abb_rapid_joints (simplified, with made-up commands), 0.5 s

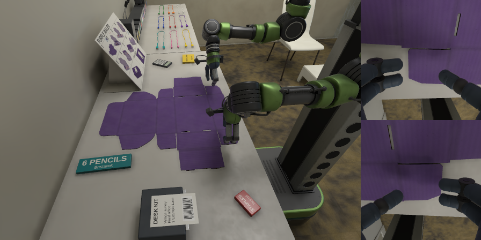R joints 5 -4 99 45 -99 88, 434 -159 40, -1 9 -100, 5 -99 -9, 45, tips 0 -32 129, 12 31 131, -12 31 131. L joints 7 -3 99 44 -100 86, 441 178 43, 3 -7 -100, -5 -100 6, 45, tips 0 32 130, 12 -31 130, -12 -31 130. Torso joints 748. Base. Camera 620 660 571, -2 -73 -68, -100 6 -3
T_ROB_R: MoveAbsJ [4.6,-3.6,98.8,45.4,-99.1,88.3], v10, fine, tool0;
T_ROB_R: g_MoveTo 45.2;
T_ROB_R: Set_thumb [0.0,-31.7,129.5];
T_ROB_R: Set_index [11.5,30.7,130.7];
T_ROB_R: Set_middle [-11.5,30.7,130.7];
T_ROB_L: MoveAbsJ [6.7,-3.3,99.4,44.0,-99.8,86.0], v10, fine, tool0;
T_ROB_L: g_MoveTo 45.5;
T_ROB_L: Set_thumb [0.0,31.9,129.8];
T_ROB_L: Set_index [11.5,-30.7,130.4];
T_ROB_L: Set_middle [-11.5,-30.7,130.4];
Set_torso [747.8];
Set_base [0.0,0.0,0.0];

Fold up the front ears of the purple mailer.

T_ROB_R: MoveAbsJ [7.4,-4.7,93.5,44.7,-94.4,83.9], v100, fine, tool0;
T_ROB_R: g_MoveTo 45.7;
T_ROB_R: Set_thumb [0.0,-32.2,129.6];
T_ROB_R: Set_index [11.5,30.7,130.6];
T_ROB_R: Set_middle [-11.5,30.7,130.6];
T_ROB_L: MoveAbsJ [8.0,-4.6,93.3,44.7,-94.9,83.4], v100, fine, tool0;
T_ROB_L: g_MoveTo 45.6;
T_ROB_L: Set_thumb [0.0,31.0,129.8];
T_ROB_L: Set_index [11.5,-29.9,130.9];
T_ROB_L: Set_middle [-11.5,-29.9,130.9];
Set_base [-0.1,0.1,0.0];
